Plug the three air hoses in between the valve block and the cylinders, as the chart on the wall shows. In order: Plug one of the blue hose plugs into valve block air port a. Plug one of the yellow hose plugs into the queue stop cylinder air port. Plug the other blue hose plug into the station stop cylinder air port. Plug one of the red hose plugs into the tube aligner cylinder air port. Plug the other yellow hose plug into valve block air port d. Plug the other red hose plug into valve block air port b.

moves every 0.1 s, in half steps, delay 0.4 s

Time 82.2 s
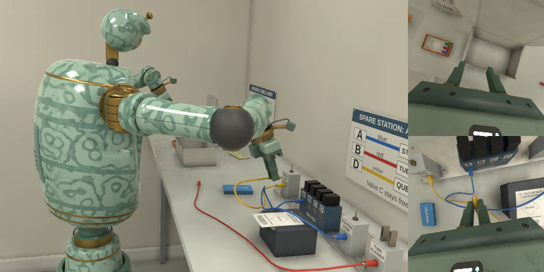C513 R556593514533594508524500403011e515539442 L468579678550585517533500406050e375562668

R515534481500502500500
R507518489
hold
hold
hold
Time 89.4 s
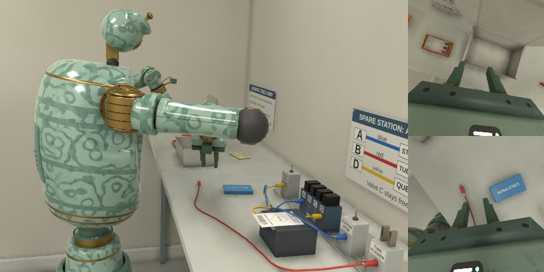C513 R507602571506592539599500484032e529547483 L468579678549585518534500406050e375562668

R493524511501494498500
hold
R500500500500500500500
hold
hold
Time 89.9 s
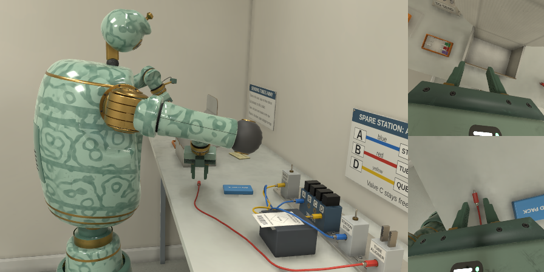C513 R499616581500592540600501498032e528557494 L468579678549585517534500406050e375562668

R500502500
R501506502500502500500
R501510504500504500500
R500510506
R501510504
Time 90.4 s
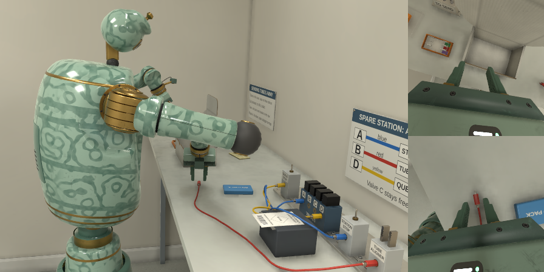C513 R499618582500592540600500500032e528557494 L468579678550585517534500406050e375562668

R499510502
R500510500
R500510500
R498510499
R498510499
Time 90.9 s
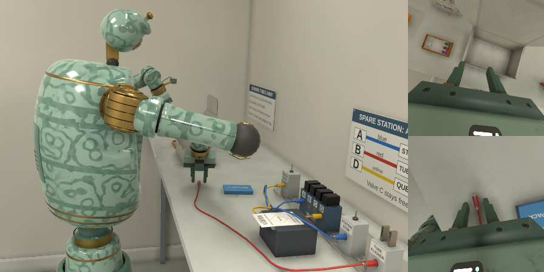C513 R499620583501592540600500498032e527559496 L468579678550585517534500406050e375562668

R501510498
R501510498
R500500500
hold
hold
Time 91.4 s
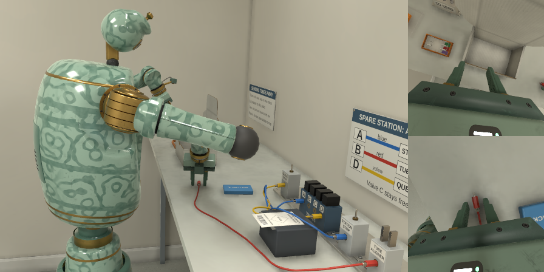C513 R499623583501592540600500498032e526561496 L468579678550585517534500406050e375562668

hold
hold
hold
R501498498500500500467
hold
hold
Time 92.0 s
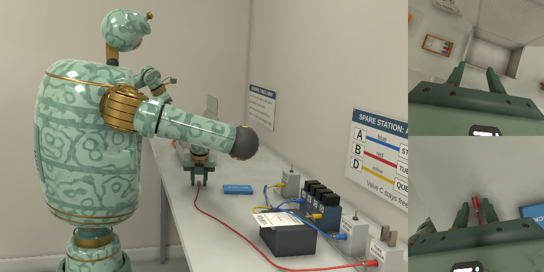C513 R499623583501592540600500498032e526561496 L468579678550585517534500406050e375562668

hold
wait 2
R501470498500502500500
R503438495502506501500
R508416486500514500500
R517406474500522500500
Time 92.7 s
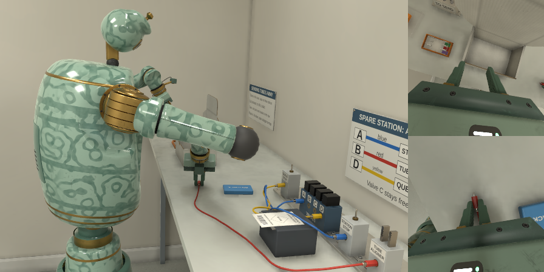C513 R499623583501592540600500498011e527561495 L468579678550585517534500406050e375562668

R531414454500534500500
R544432435500542500500
R556450422500546500500
R560462415500548500500
R565470412498550499500
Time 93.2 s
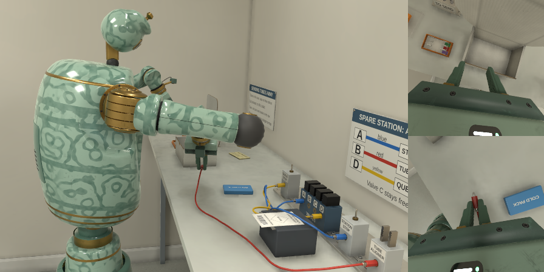C513 R502604579506591541599500485011e529551492 L468579678550585517534500406050e375562668

R567476412498550499500
R571482413498548499500
R573490414498546499500
R576496417500544500500
R580500418500542500500
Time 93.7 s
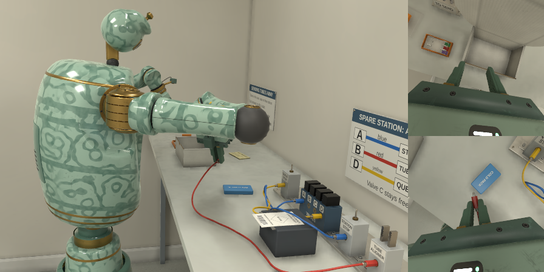C513 R518592557523591535583501444011e528543472 L468579678550585517534500406050e375562668

R581506420498538499500
R581508422498538499500e473494453
R578510426498538499500
R577514428498536499500
R566530439500528500500
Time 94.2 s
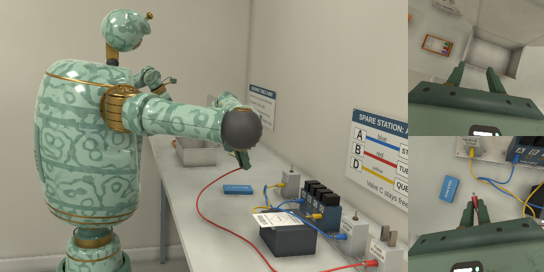C513 R538591534534591523554501416011e521542451 L468579678550585517534500406050e375562668

R552544454501520498500
R538556467499512498500
R527560478500508500500
R518552486500504500500
R513540491
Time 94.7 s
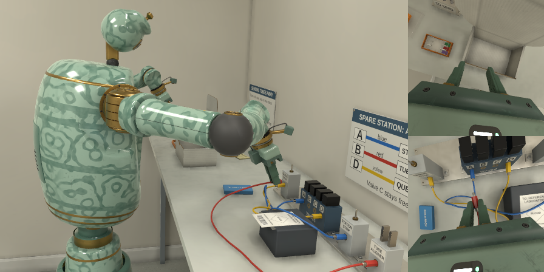C513 R558596515539592511525501403011e514542441 L468579678550585517534500406050e375562668

R505522495
hold
hold
R500498500500502500500
R500498500
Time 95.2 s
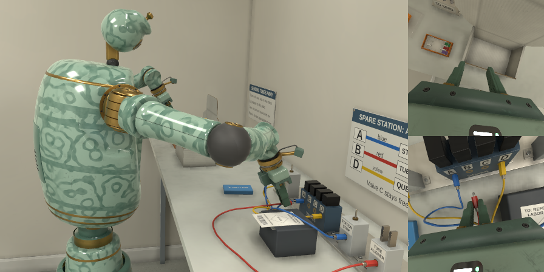C513 R564610510539591508520500402011e513548440 L468579678550585517534500406050e375562668

hold
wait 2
R515504504500498500500
R530508510
R538510512
R537508510
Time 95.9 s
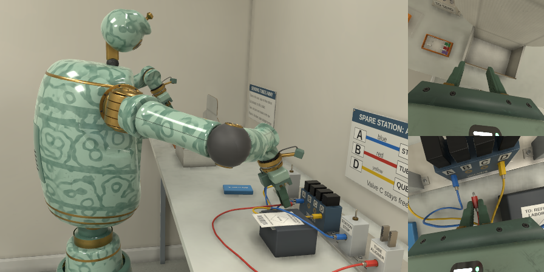C513 R564610510540591508519500402011e513548440 L468579678550585517534500406050e375562668

R531502506
R526500505
R519498505
R515498504
R514498502
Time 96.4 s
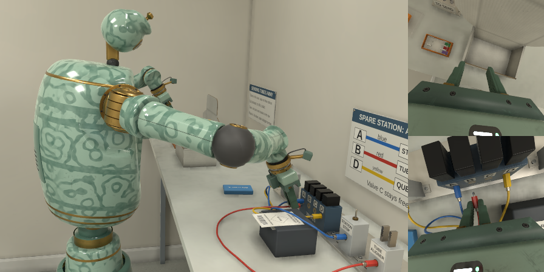C513 R572612512539592508520500402011e516550445 L468579678549585517534500406050e375562668

R515498504501498498500
hold
hold
hold
R519498505
